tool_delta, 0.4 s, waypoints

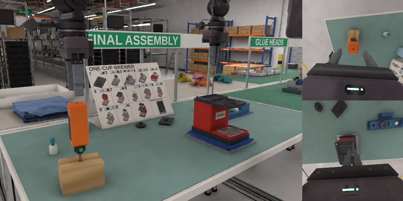R 257 73 1018, -2 100 0, 79 1 61, 8. L -182 110 588, 0 100 0, -46 0 89, 68. Base. Camera 374, 0 23 97, 100 -1 0

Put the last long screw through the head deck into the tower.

R500501571500500500492 L500503543499500501500 B500500500
